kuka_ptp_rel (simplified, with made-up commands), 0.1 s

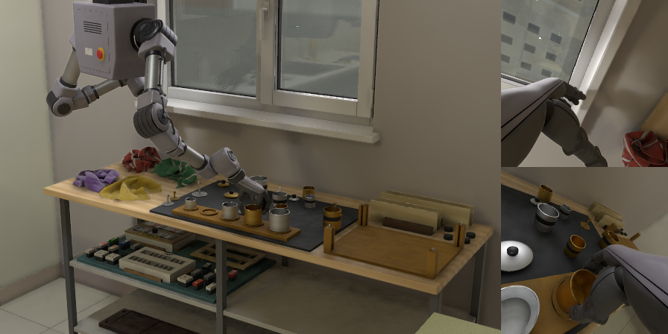R joints -42 35 97 -13 -29 70, 233 -495 74, 0 0 -100, 87 -50 0, 56, tips 15 12 124, 24 83 125, 5 83 125, -12 43 56, -28 40 51. L joints -22 24 139 155 72 -163, 380 337 285, 21 55 -81, -94 -10 -31, 96, tips 15 12 123, 26 -105 124, 5 -106 125, -16 -106 122, -40 -102 103. Torso joints 646. Base. Camera -1397 -2357 970, 63 72 -28, 76 -65 1

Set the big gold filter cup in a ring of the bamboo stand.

R: GRIP(55.0)
R: SET_thumb({thumb_x -1.9, thumb_y -24.3, thumb_z 3.9})
R: SET_index({index_x 0.9, index_y 12.4, index_z 1.0})
R: SET_middle({middle_x 0.0, middle_y 12.3, middle_z 2.1})
